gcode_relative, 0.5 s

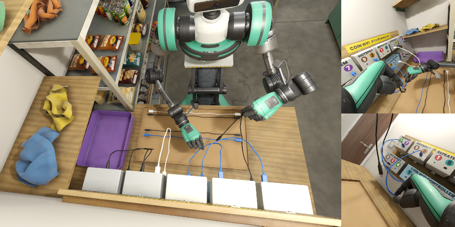R 554 -31 145, 53 39 -75, 61 44 66, 0, tips 16 40 125, 17 52 126, 7 44 68, -10 40 61, -21 40 55. L 451 126 349, -4 -51 -86, -68 64 -35, 0, tips 6 -49 121, 18 -42 122, 6 -45 63, -10 -43 56, -22 -42 51. Base. Camera 770 -41 1034, -40 -16 -90, -9 99 -14

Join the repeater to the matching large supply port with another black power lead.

T1 G91 G1 X5.8 Y-14.2 Z-22.3
T1 M100 (middle) 0.0 0.1 -3.8
T1 M100 (ring) 0.2 0.9 -2.5
T1 M100 (little) -0.6 -0.2 -2.5
T2 G91 G1 X0.0 Y0.0 Z0.0 A0.0 B0.0 C0.0 S0.3
